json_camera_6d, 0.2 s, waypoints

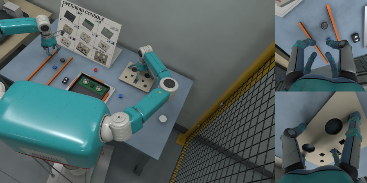R 20 -122 1406, -12 49 87, -43 76 -49, 94, tips 0 -55 124, 87 0 116, 0 52 124, -84 0 117. L -519 -248 1297, -13 50 86, 98 20 3, 40, tips 0 27 123, 26 0 123, 0 -27 123, -26 0 123. Base. Camera 1166, 12 -49 -86
{"right": {"position": [0.020, -0.122, 1.406], "rotation": [0.894, 0.432, -0.121, -0.433, 0.759, -0.486], "gripper": 0.094, "thumb": [0.000, -0.055, 0.124], "index": [0.087, 0.000, 0.116], "middle": [0.000, 0.052, 0.124], "ring": [-0.084, 0.000, 0.117]}, "left": {"position": [-0.519, -0.248, 1.297], "rotation": [0.152, -0.845, 0.513, 0.980, 0.197, 0.033], "gripper": 0.040, "thumb": [0.000, 0.027, 0.123], "index": [0.026, 0.000, 0.123], "middle": [0.000, -0.027, 0.123], "ring": [-0.026, 0.000, 0.123]}, "base": [0.000, 0.000, 0.000]}

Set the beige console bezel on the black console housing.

{"right": {"position": [0.024, -0.138, 1.376], "rotation": [0.893, 0.433, -0.121, -0.434, 0.759, -0.485], "gripper": 0.079, "thumb": [0.000, -0.036, 0.122], "index": [0.082, 0.000, 0.120], "middle": [0.000, 0.024, 0.120], "ring": [-0.079, 0.000, 0.119]}, "left": {"position": [-0.519, -0.248, 1.297], "rotation": [0.152, -0.845, 0.512, 0.980, 0.197, 0.033], "gripper": 0.040, "thumb": [0.000, 0.027, 0.123], "index": [0.026, 0.000, 0.123], "middle": [0.000, -0.027, 0.123], "ring": [-0.026, 0.000, 0.123]}, "base": [0.000, 0.000, 0.000]}
